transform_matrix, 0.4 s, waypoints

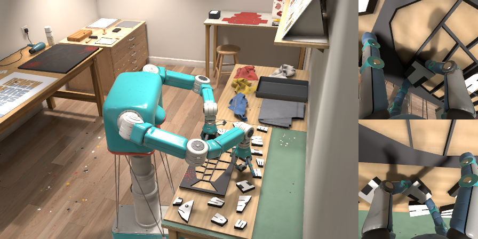R 562 -183 63, -1 0 -100, 82 57 -1, 40, tips 0 -26 124, 87 0 115, 0 28 123, -91 0 113. L 400 35 48, -1 -1 -100, 93 -37 0, 39, tips 0 26 123, 88 0 115, 0 -27 124, -88 0 115. Base. Camera 394 -1546 1212, -9 84 -54, 100 8 -4
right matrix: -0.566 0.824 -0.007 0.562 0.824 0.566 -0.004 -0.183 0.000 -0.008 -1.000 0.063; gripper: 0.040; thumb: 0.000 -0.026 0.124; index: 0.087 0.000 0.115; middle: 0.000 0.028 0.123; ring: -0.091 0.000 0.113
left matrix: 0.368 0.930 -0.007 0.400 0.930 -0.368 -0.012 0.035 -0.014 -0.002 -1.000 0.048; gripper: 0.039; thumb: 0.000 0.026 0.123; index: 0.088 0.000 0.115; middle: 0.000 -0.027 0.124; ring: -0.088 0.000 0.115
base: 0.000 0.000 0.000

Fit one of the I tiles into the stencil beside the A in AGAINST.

right matrix: -0.901 0.435 -0.003 0.529 0.435 0.901 -0.005 -0.166 0.001 -0.006 -1.000 0.081; gripper: 0.025; thumb: 0.000 -0.021 0.122; middle: 0.000 0.021 0.122; ring: -0.092 0.000 0.113
left matrix: 0.367 0.930 -0.007 0.402 0.930 -0.367 -0.012 0.038 -0.013 -0.002 -1.000 0.069; gripper: 0.033; thumb: 0.000 0.022 0.121; index: 0.095 0.000 0.109; middle: 0.000 -0.021 0.122; ring: -0.094 0.000 0.110
